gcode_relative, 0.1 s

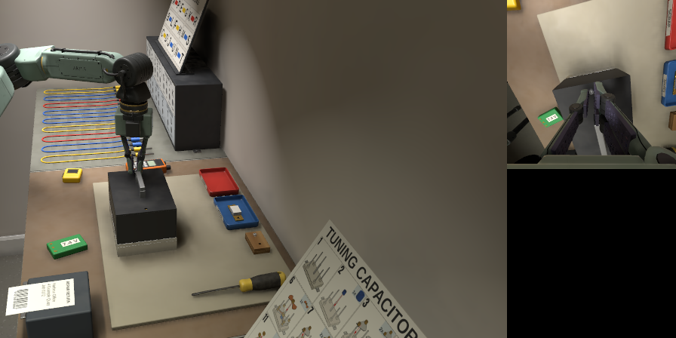R 608 116 140, -1 0 -100, 98 -21 -1, 8. Base. Camera 473 -1078 750, 31 84 -45, 95 -31 7

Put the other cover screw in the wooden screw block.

G91 G1 X0.0 Y0.0 Z1.3 A0.0 B0.0 C2.0 S5.4
